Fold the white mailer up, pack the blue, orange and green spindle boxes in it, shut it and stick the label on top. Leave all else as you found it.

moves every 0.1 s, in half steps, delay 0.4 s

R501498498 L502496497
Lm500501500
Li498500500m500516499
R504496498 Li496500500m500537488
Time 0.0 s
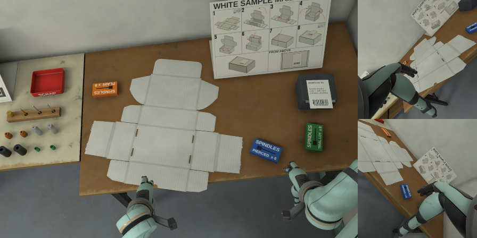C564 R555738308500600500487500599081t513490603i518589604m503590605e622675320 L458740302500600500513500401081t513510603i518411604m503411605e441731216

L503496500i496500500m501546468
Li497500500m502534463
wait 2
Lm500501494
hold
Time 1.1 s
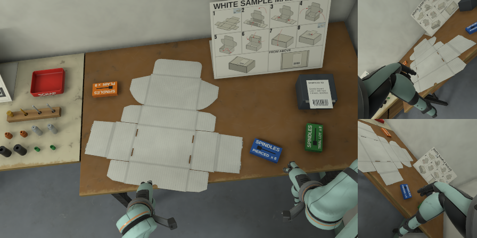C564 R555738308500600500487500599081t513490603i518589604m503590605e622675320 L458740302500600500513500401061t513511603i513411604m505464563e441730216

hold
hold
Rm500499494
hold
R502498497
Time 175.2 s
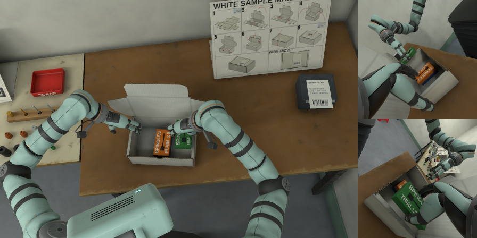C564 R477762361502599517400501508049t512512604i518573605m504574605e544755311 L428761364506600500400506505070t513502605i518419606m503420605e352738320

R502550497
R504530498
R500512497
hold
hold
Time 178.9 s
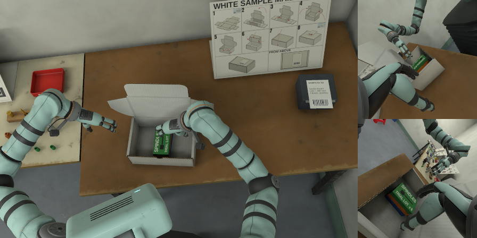C564 R474762360498599514400497509071t512497605i518581605m504581605e542757311 L410760366509600500400509504070t513502605i518419606m503420605e343735312

R595492494490502503500
R552496496
R514498498497500500500
hold
hold
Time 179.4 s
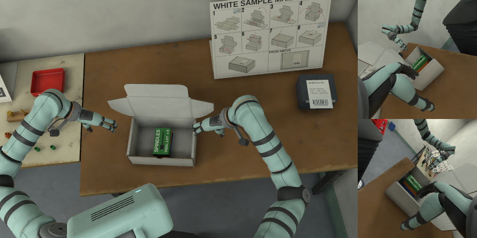C564 R503760359492600504401492510071t512497605i518581605m504581605e561754303 L410760366509600500400509504070t513502605i518419606m503420605e343735311

hold
R502496497 L502496497
R509496494 L508496496 B501501502
R518498488500502500500 L520496497500502500500 B502504505
R529498484500504500500 L530498496500504500500 B503507509
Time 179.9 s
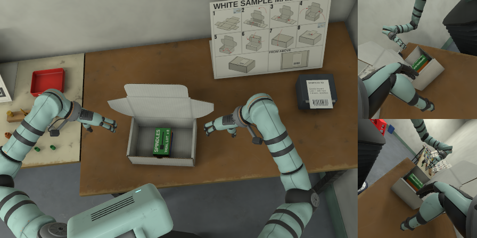C564 R510760358491600501401491511071t512497605i518581605m504581605e564752301 L410760366509600500400509504070t513502605i518419606m503420605e343735311

R537498479500506500500 L538498495500506500500 B504510512
R540498475500506500500 L543498494500506500500 B504511514
R541498473500506500500 L543498494501506498500 B505512514
R542496476e523504472 L542496493501506498500 B505511514
R536498481500504500500 L535496496 B504509512
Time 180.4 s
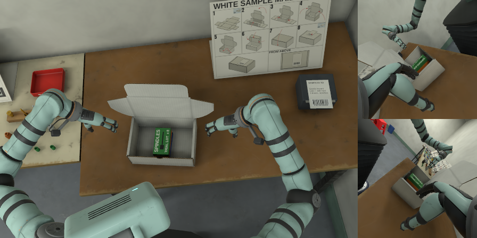C564 R511760358491600501401491511071t512497605i518581605m504581605e565752301 L411760366508600500400508504070t513502605i518419606m503420605e343735313

R525498486 L528496495500502500500 B502507508
R514496490 L516496494 B501504504
hold
L502496497
hold
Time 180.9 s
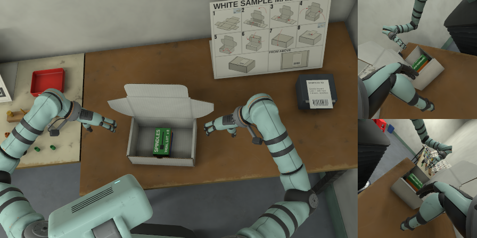C564 R510760359491600502401491511071t512497605i518581605m504581605e564753300 L410760366509600500400509504070t513502605i518419606m503420605e339737316

R501498498
hold
hold
R500498497 L500498497
R501500498 L501500498
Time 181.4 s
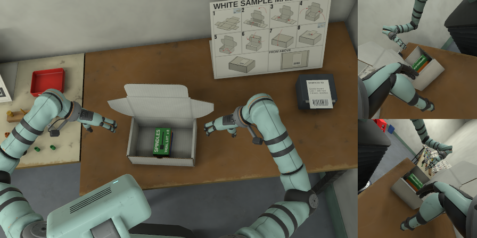C564 R510760358491600501401491511071t512497605i518581605m504581605e564753301 L410760366509600500400509504070t513502605i518419606m503420605e338737316

Re491496496 Le507496497
Re485488490 Le510490493
Re482484487 Le513486489
Re479486488 Le513486489
Re479484488 Le513484489
Re479482488 Le513484489
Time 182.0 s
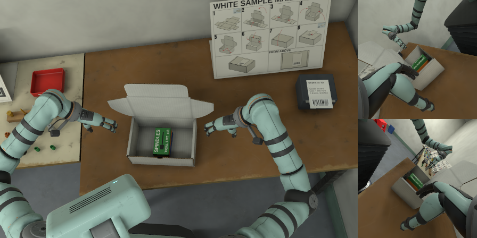C564 R510760359491600501401491511071t512497605i518581605m504581605e563753300 L410760366509600500400509504070t513502605i518419606m503420605e338737316

R498498499e481482489 Le513484489
Re484484491 L500496497e510486493
R500496497e489488495 Le509490494
Re494492498 L500496497
hold
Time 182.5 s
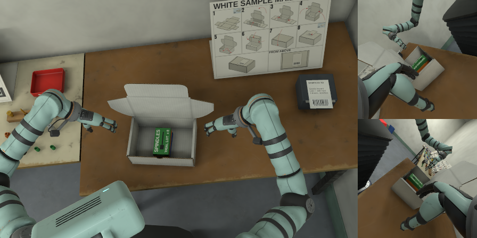C564 R510760358491600501401491511071t512497605i518581605m504581605e559748296 L410760366509600500400509504070t513502605i518419606m503420605e341732312

hold
hold
hold
hold
R488464504508486496500t500502500i500496500m500496500 L512470501506512502500t500497500i500502500m500504500
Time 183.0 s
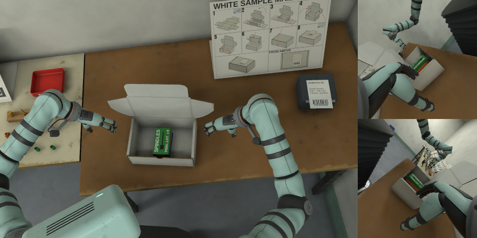C564 R510760358491600501401491511071t512497605i518581605m504581605e557745294 L410760366509600500400509504070t513502605i518419606m503420605e342730311

R475432511513472492500t500508500i500491500m500490500 L523444506512524504500t500492500i500508500m500509500
R470420515514466490500t500510500i500488500m500488500 L526434509514528505500t500490500i500510500m500512500
R470424515516466492500t500509499i500495500m500495500 L526434509515528506500t500490500i500510500m500505500
R471430516514466490500t500507499i500495500m500496500 L526434509515528506500t500498500i500503500m500505500
R475442521511466491500t500506500i500494500m500496500e468450551 L524438507513528506500t500498500i500503500
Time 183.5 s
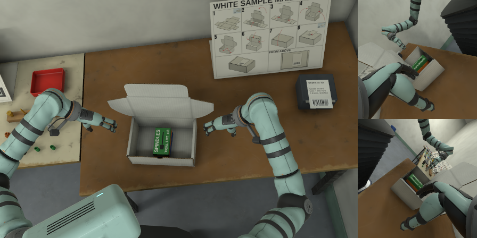C564 R508755359493600505400493503067t512499605i518578605m504578605e556740299 L412756367508600502401507511067t513501605i518421606m503422605e344727314

R480462528509466491500t500501500i500498500m500498500e461458548 L522452513511528505500t500498500m500502500
R481478533507464490500t501509499i500494499m500497499e456460545 L522470521508530506500
R483484537507464490500t500499500i500501500m499500500 L521480525507530507500i500503500m500502500
R486484534507468490500t500498500i500502500m500501500 L517486527506530509500t500489499i500509499m500505499
R493488517505480493500 L517486527506530509500t500499500i500501500m500501500
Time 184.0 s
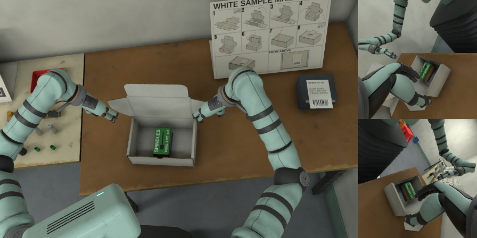C564 R501738365498599515404502473045t513511604i518567605m504568605e552728310 L418740370504599513406500535048t513492605i518431606m503432605e350718322

L517486524507528507500i500497500m500498500
R501496496 L512490511505516503500
L504494501
L500496497502500501500
hold
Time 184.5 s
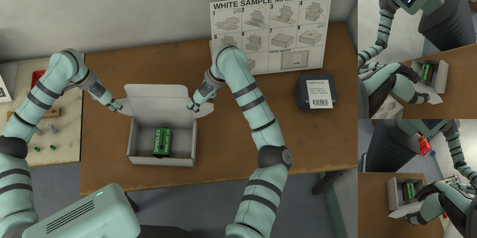C564 R497735374501598520416512447043t513512604i518567605m504568605e542717320 L423735378502598518421491560036t513485605i518438605m503435605e363711331

L500496497500500500500
hold
R500498497
R498498496
hold
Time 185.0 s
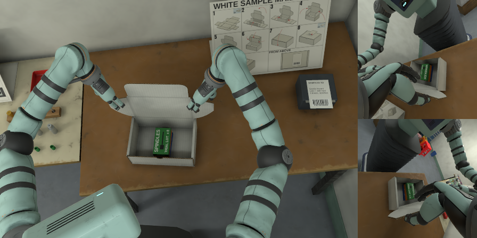C564 R497734374501598520416512446044t513511604i518567605m504568605e542717320 L424735380501598520426488566043t513488605i518433606m503432605e367709333

hold
hold
R500510500t500505500i500495500m500495500 L500510500t500494500i500505500m500505500
R500522503500498500500 L500524503
R501528506t500505500i500495500m500495500 L501528506500502500500i500505500m500505500
R501528506500498497500t500504500i500495500m500495500 L501528506t500495500i500505500m500505500
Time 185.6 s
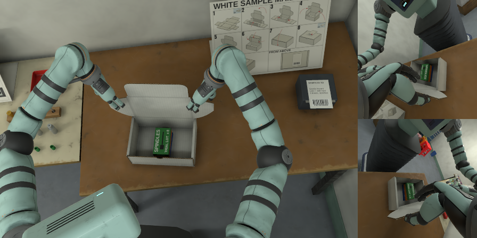C564 R497735374501598520416512447044t513511604i518567605m504568605e542718320 L424734380502598520426488566043t513488605i518433606m503432605e367709333

R501526506501496498500t500504500m500496500 L499528504t500495499i500504499m500501500
R500528503500498500500t501503500i500499500m499500500 L500528503t501482495i500511497m500505498
R500528500498512503500t503517497i500492498m500497499 L503526500500488497500t504470490i499517495m500508497
R501526498496528509500t507533491i499484495m500492497e504542483 L503524500496474492500t506462485i499519493m500511496
R503524500495534514500t509544485i499479492m501489496 L506524499493470490500t505466487
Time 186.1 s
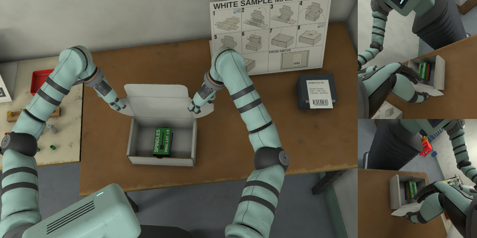C564 R497741375502598520417512445034t512515604i518561605m504562605e540721320 L425741381502598519426488566032t513483605i518439606m503439605e368712333

R501526498493534517500t509543485i499485494m500491497 L512524496492470487500t499509504i501485505m500494503
R497526498494534518500t506535487i500494498 L513520499495468487500t498517506m500493504
R491516491496534517500t500484506i501518506m500509504 L507512493495466487500t498520506m500492503
R488514489496534517500t501479506m500510504 L501514488495466487500t498516504m500498501
R488514489497534515500t502475507m500510504 L498500486496466485500t500508501
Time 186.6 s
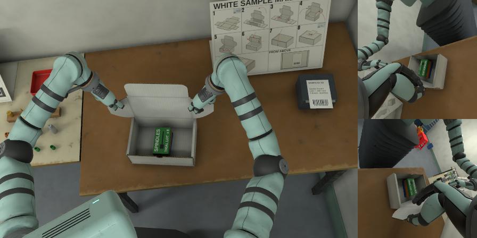C564 R497741374503598522409511460018t510518603i517544601m504553602e541726317 L423742379502598520416491554001t514466599i517458600m503447602e365716331

R489516487498534513500t504478504m500503501 L500496486498466486500t501501500
R494516488500534514500t506487502m500499499e499550467 L506496487499466487500t501496499m500502499
R495514489500532517500t507495501m500498499 L508498489499466487500t502494499
R493512490500532517500t507502501 L508500489499466487500t502494499e481528474
R490510490500534514500t507507500 L508500489500466486500t503494499m500504499
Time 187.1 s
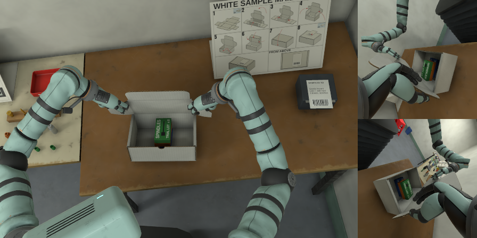C564 R496742371495598520400497491026t509520604i518558605m504560606e546735310 L425745377508598518403503525033t511487606i518442605m503440606e356723324

R487510491501534516500t508512500 L507500490500466486500i500501500m500503499
R486512492502534518500t508515500 L509500491500466486500t504488499i500505499m500504499
R487512494502532518500t508519499 L511498491500468486500t505482497i499509498m499506498
R485514494501518516500t508522499 L513498492501480488500t506474493i499512496m499508497
R482512494504506512500t507522498 L513500492501492491500t506480495i500507498
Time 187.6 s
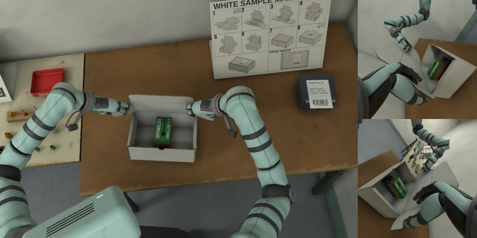C564 R493743368491597524404486523043t510504605i518559605m504559605e547745303 L427745374513597522401515493033t509485605i518441606m504439606e350730317

R483504493506496509500t502511498e479522488 L514500490502502494500t503493498m500504499
R485498490505488506500t496499500 L514496488503512495500t501504502i500497502m500503500
R485496490504478501500t495495501 L514496488506522499500t501505502
R487498494504468498500t496495501 L514498490505532503500t501504502
R487500498503464495500 L513500495504536505500t500502501
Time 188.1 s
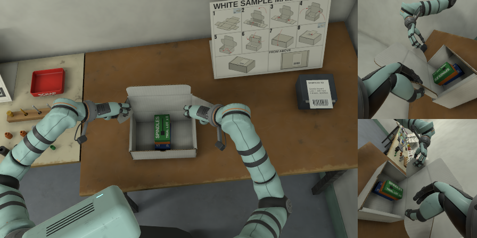C564 R490745367486595528413475543024t517522604i518559605m504559605e544753296 L430745372519595526408526472008t511468601i517453602m504443604e347734313

R488500499503464495500 L512502496504534505500t501500500
R488498499503464495500e490484525 L512500496505534506500t501503500i500495501m500497501
R488500496503468495500 L512498494505534506500t501506501i501491501m500496501
R492498494502480497500 L509498494502520504500t501507501
R498496496 L503496495500506500500
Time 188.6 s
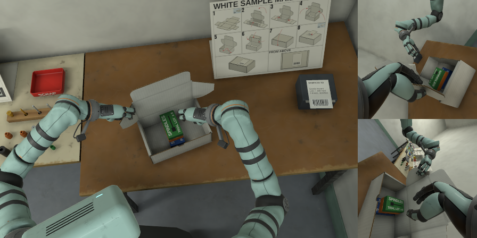C564 R485746365480594528406473521026t513521604i518559605m504559605e543752298 L434745370524594524404526495014t512474604i517450604m504445604e350734315

Lt501503500
Lt501500500
L500498500t500499500
Lt500498500
Rt500505500i500496500m500495500 Lt500494500i500505500m500505500
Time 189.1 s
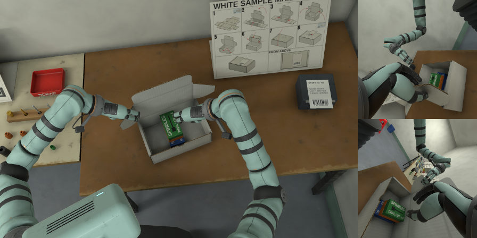C564 R483746365477594525403476498026t513521605i518559605m504559605e542749303 L437746369526594521404523517027t513481605i518442605m504442605e354733319

Lt500494500
Rt500505500i500496500m500495500 Lt500499500i500505500m500505500
Rt500505500i500496500m500495500 Li500505500m500505500
Ri500496500m500495500 Li500505500m500505500
Rt500504500i500496500m500495500 Li500505500m500506500
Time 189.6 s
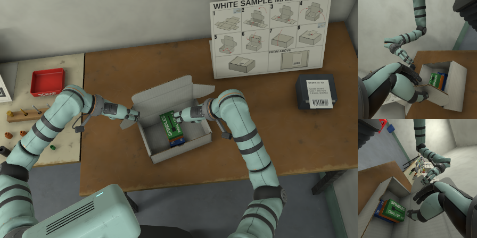C564 R483746365477594525403476498024t513521605i518558605m504558605e542749303 L437746369526594521404523517025t513480605i518442605m504443605e354733319

Rt499505500i500496500m500495500 Li500505500m500506500
Ri500496500m500495500 Li500505500m500506500
Rt500505500i500495500m500495500 Li500506500m500505500
Rt500505500i500495500m500495500 Lt500494499i499502499m500501499
Ri500495500 Lt501489498i499504498m500502498
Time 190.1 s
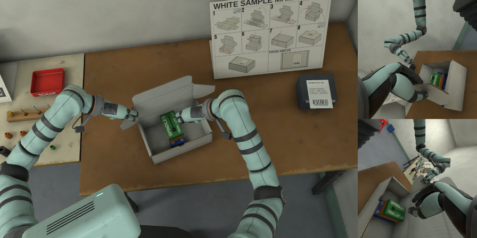C564 R483746365477594525403476498010t513529605i518551605m504550605e542749303 L437746369526594521404523517016t513479605i518451605m504451606e354733319

Rt500502499i500498499m500499499 L500498497t501485496i499506496m500503497
Rt501507497i500495498m500497498 Lt501488497m500505497
Rt501512496i499493497m500496498 Lt501489497i500504497m500509496
Rt500505499i500497500m500498500 Lt501489497i500505498
hold
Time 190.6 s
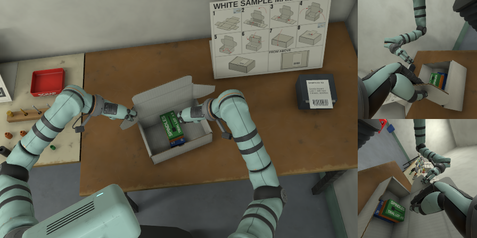C564 R483746365477594525403476498000t513535605i518545606m504543606e542749303 L437746369526594521404523517007t513477604i517459605m504455606e354733319

Ri500497499
Rt501503499 Li499503499
Rm500499499
Rt501504499
hold
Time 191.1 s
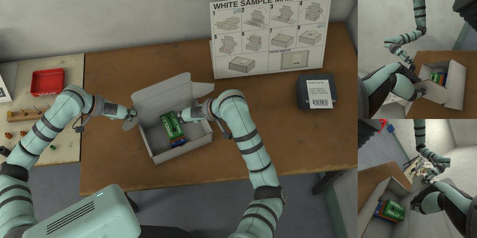C564 R483746365477594525403476498000t512537604i518544606m503542605e542749302 L437746369526594521404523517001t512473604i518462603m503456605e354733319

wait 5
L497498498
hold
L498500499
hold
hold
hold
R502500494507514505500 L500500493505484496500
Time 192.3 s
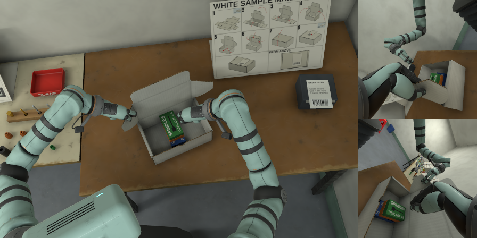C564 R483746365477594525403476498000t513536605i518544605m503542605e542749303 L437746369526594521404523517001t512472604i517462604m503456605e354733319

R504504488511526508500 L499504487510472493500
R501508478519524508500 L500510480517474493500e483542461
R497512473527516510500 L501516474525482493500i500504498m501509496
R498518472531508508500 L501522471531488495500
R498522472534502504500e461556428 L498526472534492497500
R499522474538498502500 L499528474534498500500m501511495
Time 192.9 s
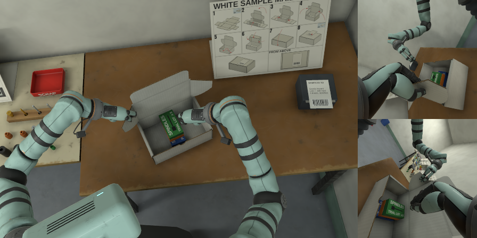C564 R484747364477591534404472509000t513536605i518544605m503542605e541756295 L436746368526592530403525506001t512472604i517462604m503456606e351738313

R499524477537494499500 L496528478533500502500
R500524480536492498500 L496530482533502502500t505492498
R501522481534492497500 L498528482535504503500t508492498m499509495
R503520482535492496500 L498528479537504504500t511491498
R504518483533492494500e499510453 L500524480534504504500
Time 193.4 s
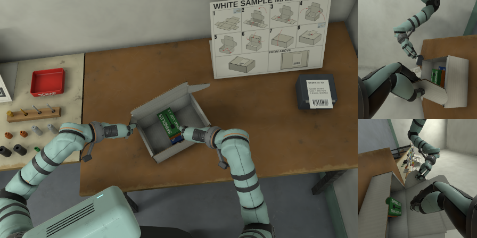C564 R483751358474576559406465504000t513536605i518544605m503542605e533769279 L437751361525580555404527506000t510471603i518462603m504455606e349748302

R503510490521496495500i500498499e513502472 L501516488520502502500
Re506500492 Lt512488497m502506497
R502500501
L503506500
Ri499497499
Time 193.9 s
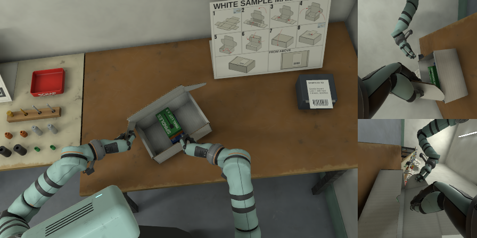C564 R483757353471554579406470486000t513536605i518544605m503542605e528775263 L435756358525558577403520516000t507472603i517464603m502459605e348757287

hold
hold
hold
hold
hold
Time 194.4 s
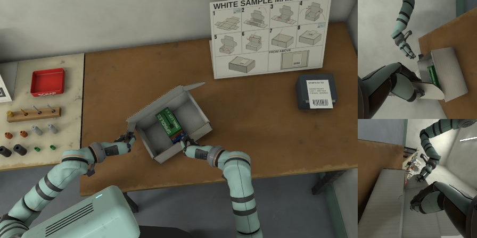C564 R483758353471552580405471485000t513537605i518544605m503542605e529775262 L435757357525556579403519517000t508472604i517463603m503459605e348758286

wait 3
Rt500503498
hold
Rt500504498
R503496500494502501500t500502499i500499499m500500499 L506504499499500502500
R507496505482512504500t500495501i500506501m500507501 L509502501499498509500
R510494510472520505500t500485501i501514501m500512501 L512502504498498513500
R512492511470522504500t500482500i500515500m500514500 L514500505497498515500
R512494511469522502500m500513500 L514500505497496515500e525504527
R512492511470522504500e504492532 L514500505495496514500e526502526
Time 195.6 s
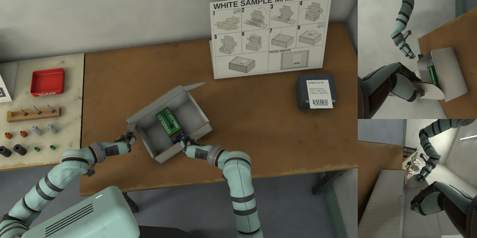C564 R484758353472555579405470487000t512536604i518545605m503542605e529774262 L435757357524556579403518517000t509472604i517463603m503459605e348758286

R512492511470522504500e502490531 L514500505495496514500
R512492511469520505500e506486533 L512500504497496515500
R512494511468520504500e509486536 L511500505497498515500
R512494511469522502500 L511500505497498515500
R512494511470522504500 L509498504497496515500
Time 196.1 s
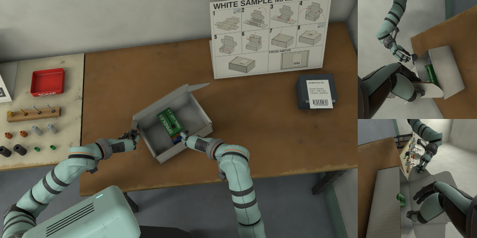C564 R487757356485575565407467517029t512518604i518560605m503560605e531773269 L438756359513561578401505514000t509472604i517463603m503459605e353758293

R512494511470522504500 L508498503495496511500
R512494511469522502500 L505496503493498507500
R510494510468522504500 L501496506488500504500
R510494510469522505500 L497494505484502498500
R511494513470522504500e508476537 L495494504483502496500
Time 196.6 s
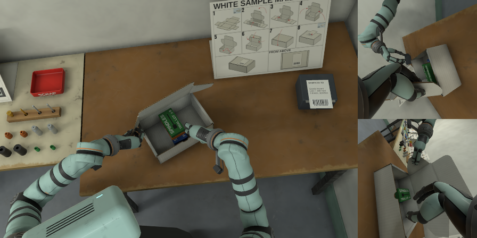C564 R491757359493591542414473544031t512518604i518561605m503561606e533768279 L440755361502564577401491511000t511472604i518463603m503459604e358755301

R507500517473518503500e501478537 L498496503488500496500
R499514526479514502500e491484530
R491518526484510501500 L498500499497500500500
R494508513 L498500499
R499500502500502500500
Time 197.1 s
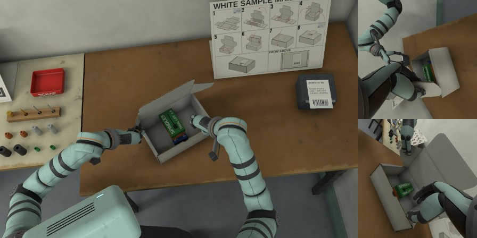C564 R494756362495599514427487567031t512518604i518561605m503561606e537762289 L440754362503572569401492512000t511472604i518462603m503459604e358751307

hold
hold
R497522498500502500500t500504501i500495500m500494500
R497546498t500510501i500489500m500489500
R497546498t501503500i500498500m500498500
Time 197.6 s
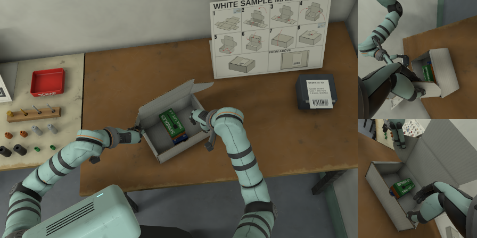C564 R493759366495600505431493572031t512518604i518561605m503561606e536759294 L440754362503574568401492513000t511472604i518462603m503459604e358750308

R498542499t501509498i499495499m500497499
R498540499t500505500i500496500m500497500e484518481
R500534497t500504499i500496499m500497499
R501520498t500507498i500495499m500496499
R498506496500502500500t500499500i499500500m500499500 L497500500
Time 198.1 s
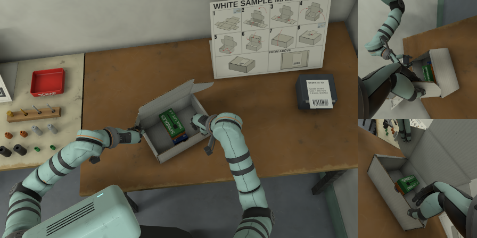C564 R493768366495600505432493573018t513524605i518554605m503554606e534763290 L440754362503574568401492513000t511472604i518462603m503459604e358750308

R490498486500508500500t500503500i500498500m500498500 L490500503497508500500
R485496477500514500500t500497502i500501501m500500501 L481500506494518501500
R481496472500518500500t500501500i500499500m500499500 L477500508494520501500
R481496472500518500500t500498500i500501500m500501500 L476500510493520500500
R479498471500518500500t500499500i500501500 L477500511492520501500
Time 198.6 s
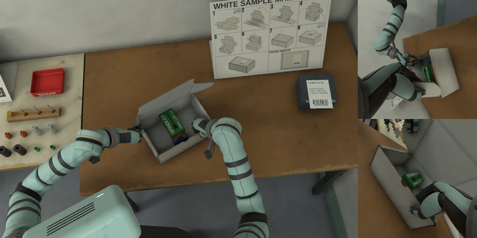C564 R492775365495600505433493574007t513530603i517549605m503550605e532766286 L440754362503574567401492514000t511472604i518462603m503459604e358750308

R479498471500520500500 L479500512492520501500t508487496i499504498m501504498
R476498471500520500500e485512480 L478500514490520500500
R476498471500520500500m500499500e496506485 L479500512490520500500
R476498471500520500500e493506485 L482498512491520499500
R475498473500518500500e492506487 L485498514492520501500
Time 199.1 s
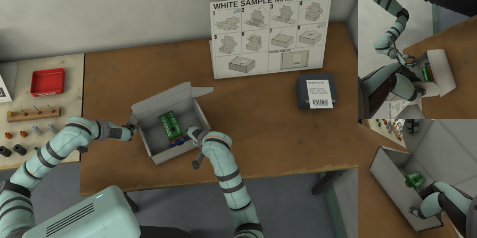C564 R487775358496600506447493584009t513529604i518550605m503550605e528770280 L435754364515578561406492533000t512472604i518462603m503460604e352744309

R475498473500518500500e494504491 L485500514492520501500
R475498473498520499500e487504491 L485498514492520501500
R474498474498520499500e485504494 L486498512490520503500
R474498474500520500500e490504497 L489500512490520503500
R474500474499520502500e491504499 L489500512492520504500
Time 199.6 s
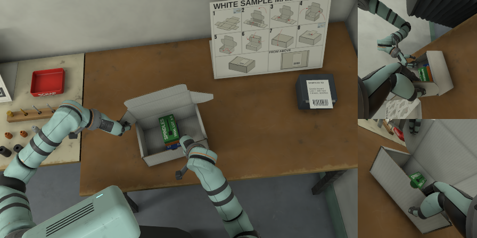C564 R480775350497600507464492593009t513528604i518550605m503550605e525772275 L430753367526582551414495551000t512472604i517462603m504459604e350739312

R476498475499518502500e489502502 L492498511492518504500
R486496485500510500500e493500503 L495498507
Re499500502 L499500502499504502500
hold
hold
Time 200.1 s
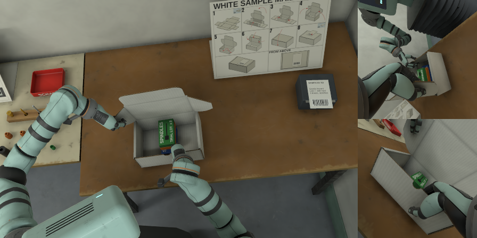C564 R473775343499600507483493598009t513528604i518550605m503550605e522773273 L427753370533586539425498567000t513472604i517462603m504459604e352734317

Rt500497500i500503500m500503500 L507500500496498502500
Rt500492500i500508500m500509500 L514498500493496503500
Rt500486500i500513500m500514500 L517498500493494503500
Rt500483500i500517500m500516500 L516500499492494504500
Rt500485500i500514500m500514500 L514500500492496504500
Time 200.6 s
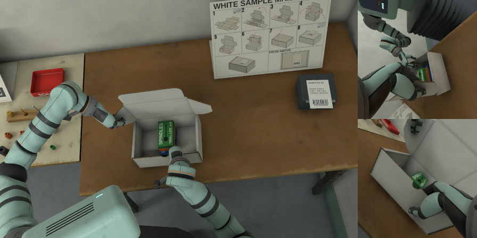C564 R472775342499600507485493599009t513528604i518550605m503550605e521774273 L427753370533587536428499569000t513472604i517462603m504459604e353732319

R501494498t500491500 L516500502492496501500
R501466498e498492523 L516500502492496501500
R503438500e499484546 L514500500492496504500
R510434503503492500500e511480550
R523442506503484500500e519482538 L506502499m500503499
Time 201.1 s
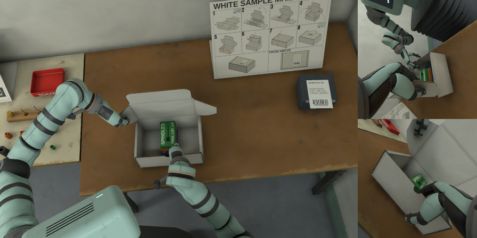C564 R472775342499600507485493599048t513509605i518570605m503569605e521774273 L431752371529590532425501566000t512472604i517462603m504459604e356730321

R536454508504474498500
R546462511507466497500
R551466512508464499500
R551466512508464499500
R552466513507464500500
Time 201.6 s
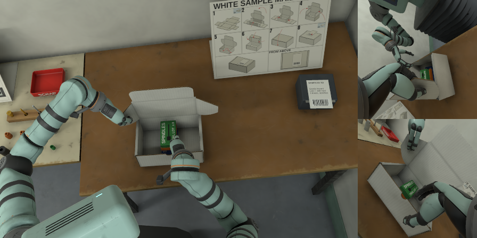C564 R475760343498600509476491597053t513507605i518572605m503572605e523770282 L433752371527592528423503564000t513472604i517462603m504459604e358729323

R551466514507464500500
R550466513508464499500
R548466512508464499500e535478503
R547468514508464499500e528478505
R544470514507464497500e526474511 Lt504488496
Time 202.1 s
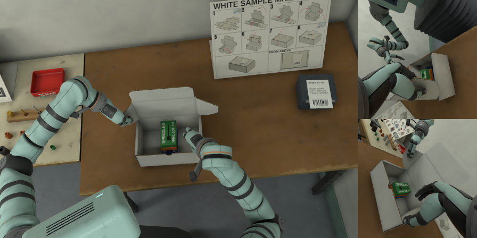C564 R489751347496599515445485582053t513507605i518572605m503572605e540763285 L433752371527592528423503564000t514472604i517461604m504459604e358729323

R536472516505466493500e522470521
R524476517504466491500
R516476519504464491500
R516476519504464491500
R517476517504464491500
